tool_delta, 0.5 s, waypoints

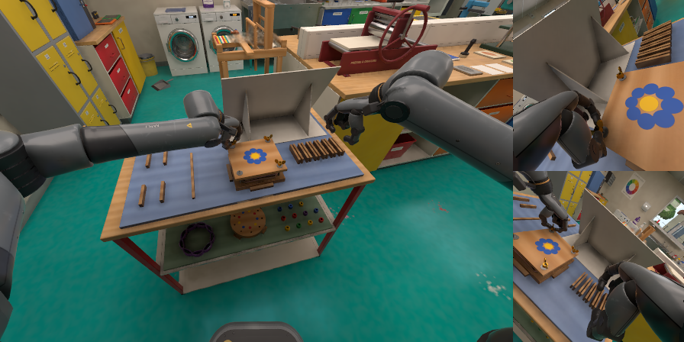R 235 333 446, 0 100 1, -40 -1 92, 17, tips 17 23 108, 26 70 109, 6 44 74, -13 40 66. L -89 438 541, -5 100 5, -42 3 -91, 1, tips 17 -33 107, 25 -57 108, 6 -45 63, -14 -42 56. Base. Head 0 47. Camera 522, 0 73 68, 100 0 0

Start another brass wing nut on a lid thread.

R500500500500500500501t500500500i500501500m500500500r500500500 L500501506500500501499t502492498i499508495m500500501r500501500 B500500500 E501500
